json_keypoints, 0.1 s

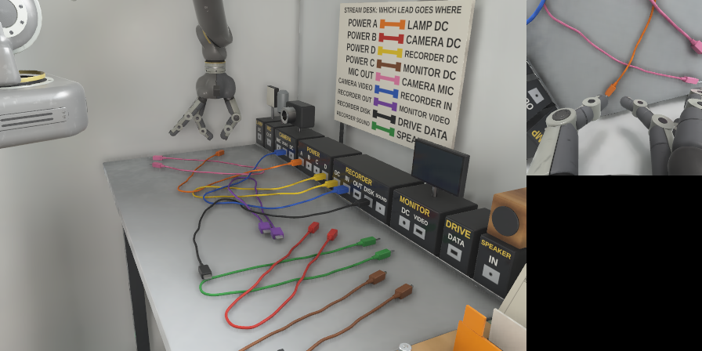R 648 253 931, -1 1 -100, -80 60 1, 20, tips 0 -23 176, 30 123 159, 0 21 178, -30 119 162. Base. Camera -112 -824 1267, 62 71 -34, 75 -66 0
{"arm": {"points": [648.8, 251.7, 1050.6, 663.7, 240.8, 930.3, 631.6, 264.9, 930.9], "thumb": [0.0, -22.7, 175.7], "index": [30.3, 122.7, 158.8], "middle": [0.0, 20.8, 178.3], "ring": [-30.3, 118.6, 162.3]}, "base": [0.0, 0.0, 0.000]}

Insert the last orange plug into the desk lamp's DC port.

{"arm": {"points": [648.6, 250.0, 1042.5, 665.2, 237.8, 922.1, 629.0, 265.3, 922.9], "thumb": [0.0, -25.7, 175.7], "index": [30.3, 125.2, 156.4], "middle": [0.0, 23.7, 178.3], "ring": [-30.3, 124.2, 156.6]}}
